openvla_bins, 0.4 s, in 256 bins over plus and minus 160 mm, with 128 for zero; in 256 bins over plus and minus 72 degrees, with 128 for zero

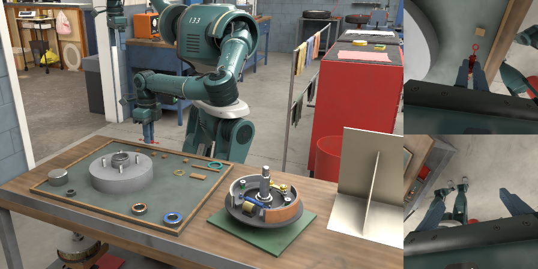R -358 -382 1573, 0 92 39, -51 -33 79, 110. L -184 16 1282, 0 92 38, 42 -35 84, 11. Base. Camera 1444, 0 -92 -39

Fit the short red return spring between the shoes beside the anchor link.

128 128 128 128 128 128 255 179 126 77 127 133 131 0 128 128 128
